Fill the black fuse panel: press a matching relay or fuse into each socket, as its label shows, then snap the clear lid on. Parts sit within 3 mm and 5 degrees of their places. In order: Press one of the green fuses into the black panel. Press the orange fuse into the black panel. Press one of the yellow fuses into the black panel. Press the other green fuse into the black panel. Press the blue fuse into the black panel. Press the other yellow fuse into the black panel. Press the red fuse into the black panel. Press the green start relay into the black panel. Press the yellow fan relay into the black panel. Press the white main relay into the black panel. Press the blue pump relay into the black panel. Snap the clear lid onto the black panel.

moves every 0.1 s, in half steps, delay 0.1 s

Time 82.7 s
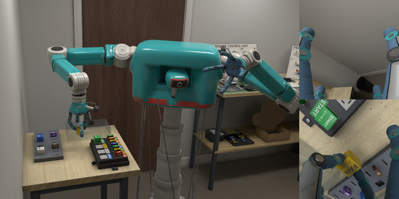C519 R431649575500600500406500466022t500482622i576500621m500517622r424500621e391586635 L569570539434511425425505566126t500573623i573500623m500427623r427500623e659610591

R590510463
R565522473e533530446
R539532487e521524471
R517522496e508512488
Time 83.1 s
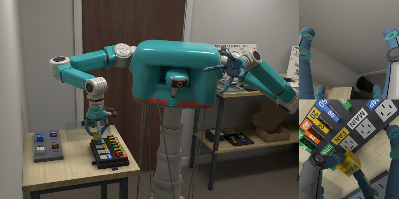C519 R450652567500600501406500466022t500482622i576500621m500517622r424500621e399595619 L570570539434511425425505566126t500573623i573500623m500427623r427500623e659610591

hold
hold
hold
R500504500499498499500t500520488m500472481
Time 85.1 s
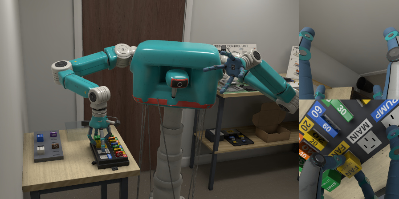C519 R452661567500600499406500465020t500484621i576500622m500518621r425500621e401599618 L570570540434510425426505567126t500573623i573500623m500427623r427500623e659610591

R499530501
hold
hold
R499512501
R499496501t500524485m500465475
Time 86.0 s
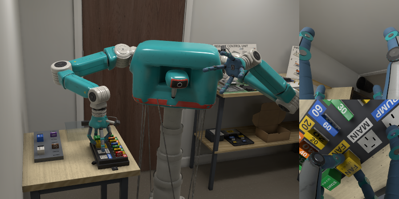C519 R452660567500600500406500465023t500482622i576500622m500519622r425500621e401599618 L569570539434511425426505567126t500573623i573500623m500427623r427500623e659610591

R493470499t500501499m500499499
R479452497t500498499i503500499m500503499r497500499
R449456491503500503500i504500498m500504500r496500498
R421470483506502503500t500496501i511500494m500505501r488500494
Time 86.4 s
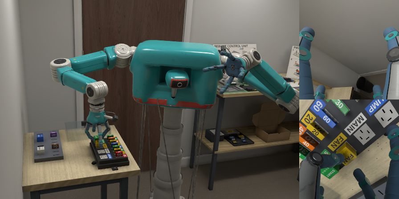C519 R448654566500600500406500465026t500480621i577500621m500520622r423500621e400596619 L569570539434511425426505567126t500573623i573500623m500427623r427500623e659610591

R407486481509502502500t500496502i511500493m500504501r486500492
R404494481509500502500i511500493m500503501r487500492
R404498481507500504500i509500493r491500493
R406498479507500504500t500499501i507500495r494500495
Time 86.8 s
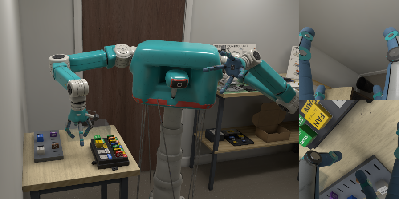C519 R431651562498600505406500466035t500476622i588500615m500524622r410500614e397592623 L569570539434511425426505567126t500573623i573500623m500427623r427500623e659610591

R403498479507500504500t500499501i506500496
R404498478507500504500m500501500r497500497
R404498481507500504500r497500497e509496481
R410502480507500504500i501500499r497500497e513494477
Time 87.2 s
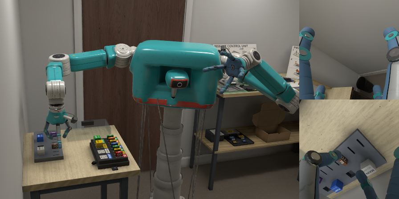C519 R410651557496599511406500466037t500475623i596500609m500525623r406500611e397591622 L569570539434511425426505567126t500573623i573500623m500427623r427500623e659610591

R426508484507502504500
R444512487507502504500
R470508494
hold
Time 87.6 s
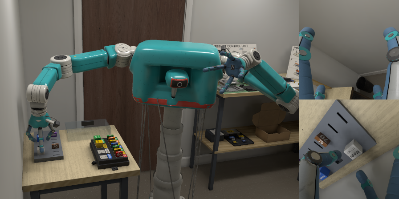C519 R393654553494598518406500467037t500475623i595500610m500526623r406500611e401591616 L569570539434511425426505567126t500573623i573500623m500427623r427500623e659610591

hold
hold
R499514501
R500530503
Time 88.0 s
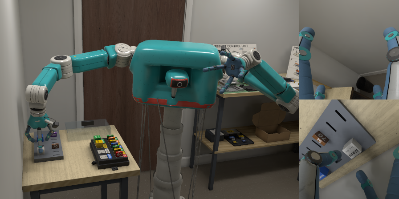C519 R392654553494598518406500467037t500475623i595500610m500526623r406500611e401591616 L569570539434511425426505567126t500573623i573500623m500427623r427500623e659610591

R501536501
R501536501
R501528501
R501518501500502500500t500505500i501500499m500497501r497500498
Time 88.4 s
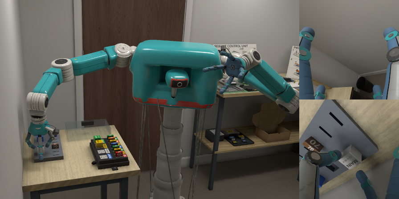C519 R392662553494598518406500467037t500475623i595500610m500526623r406500611e402595615 L569570539434511425426505567126t500573623i573500623m500427623r427500623e659610591

R500510503t500511500m500489501
R500504503t500505498m500493498
Rt500503499m500497499
Rt500505498m500492497
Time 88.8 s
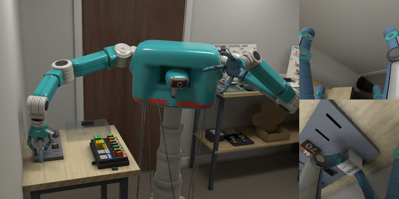C519 R392665554494598518405500467026t500481623i595500610m500520623r404500609e403597615 L569570539434511425426505567126t500573623i573500623m500427623r427500623e659610591

Rt500513495i499500501m500483493r504500503
Rt500518491i496500503m500475486r505500504
R500492500t500518490i494500505m500474485r505500504
R501468501i494500504m500474485r505500504
R507442501i495500504r505500504
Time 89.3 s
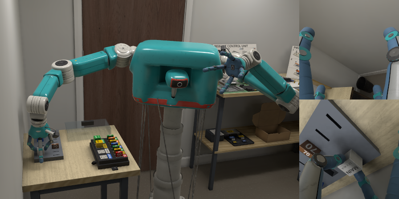C519 R392665554494598518405500467022t500483623i592500612m500519623r408500611e403597615 L569570539434511425426505567126t500573623i573500623m500427623r427500623e659610591

R530430503i494500504r506500504
R557434503i494500504r506500504
R580456505i497500502r506500504
R592480505i497500501r506500503
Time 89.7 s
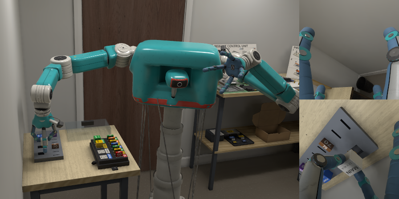C519 R397653554494598518405500467022t500483623i585500617m500519623r414500616e401591616 L569570539434511425426505567126t500573623i573500623m500427623r427500623e659610591

R599492504500498500500i498500501r506500503e508500488
R599496504e513502480
R598496505i496500502r505500502e517508475
R598498505501500499500e520512475
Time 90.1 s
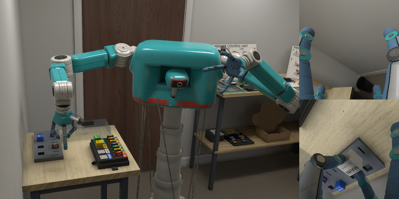C519 R417649554493598517406499467022t500483623i582500619m500519623r421500620e402591614 L569570539434511425426505567126t500573623i573500623m500427623r427500623e659610591

R599498504e524510470
R599498504
R596504504i498500501
R588512504500498500500
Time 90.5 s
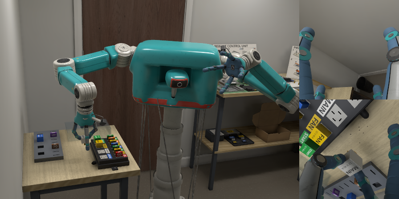C519 R438649555494598518406500466022t500483623i578500621m500519623r425500622e407593608 L569570539434511425426505567126t500573623i573500623m500427623r427500623e659610591

R562524503
R536530502
R514522502
hold
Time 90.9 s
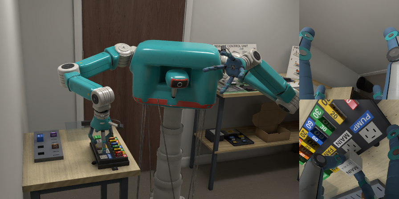C519 R455654556493598518406500466022t500483623i577500622m500519623r425500622e413598603 L569570539434511425426505567126t500573623i573500623m500427623r427500623e659610591

hold
hold
hold
R500502503t500521487m500469480r499500500
R502508504t500530478m500459465r498500500
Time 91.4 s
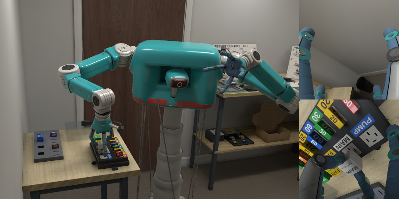C519 R456656556493598518406500466022t500483622i577500622m500519623r425500622e414598603 L569570539434511425426505567126t500573623i573500623m500427623r427500623e659610591

R502510504t500532475m500457460r499500500
R501508501m500457459r501500500
R501508501
R500506503i499500500
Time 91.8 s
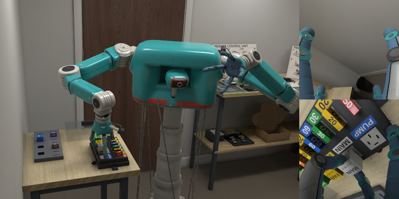C519 R456658556494598518406500466021t500484622i577500622m500519623r424500622e414600603 L569570539434511425426505567126t500573623i573500623m500427623r427500623e659610591

R500504503
R499504501
hold
hold
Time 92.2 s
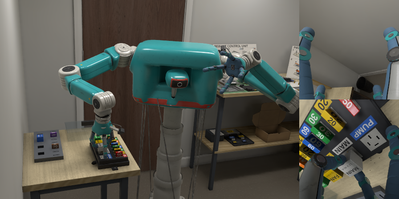C519 R456659556493598518406500466021t500485622i575500622m500519623r425500622e414600603 L569570539434511425426505567126t500573623i573500623m500427623r427500623e659610591

R500508503
R500514503
R499518504
R499522504
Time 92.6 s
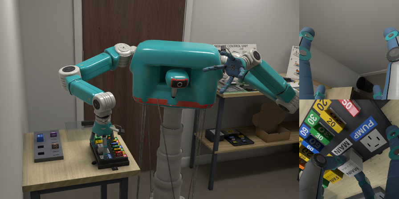C519 R456659556493598518406500466021t500485621i576500622m500519623r425500621e414600603 L570570539434511425426505567126t500573623i573500623m500427623r427500623e659610591

R499526504
R499530504
R497534506
R497532506
